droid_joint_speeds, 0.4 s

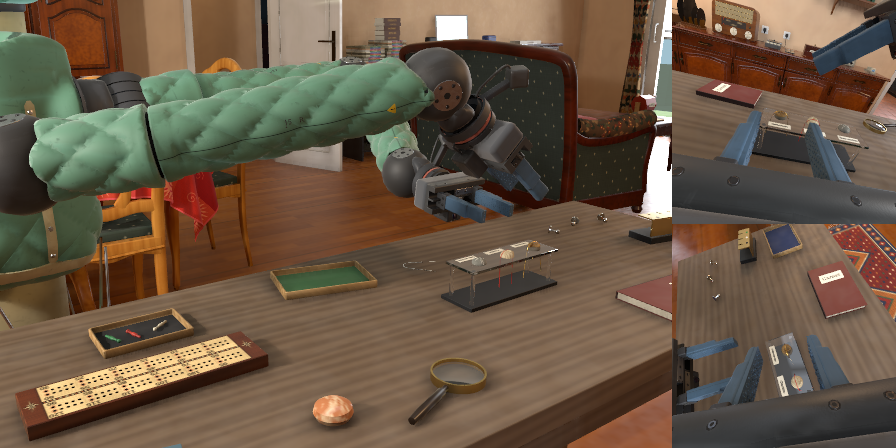R joints 91 -14 -76 50 95 -55 162, 886 498 157, 16 72 -68, 98 -22 0, 50. L joints -45 98 33 117 -15 -28 -72, 803 541 93, 99 -8 -11, -8 -100 0, 50. Torso joints 451. Camera 1414 -247 370, -75 59 -29, 62 78 0

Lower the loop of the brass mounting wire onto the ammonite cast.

[0.00, 0.01, 0.00, 0.02, 0.00, 0.00, 0.01, 0.55, 0.01, 0.00, 0.00, 0.00, 0.01, 0.00, -0.01, 0.55, 0.000]
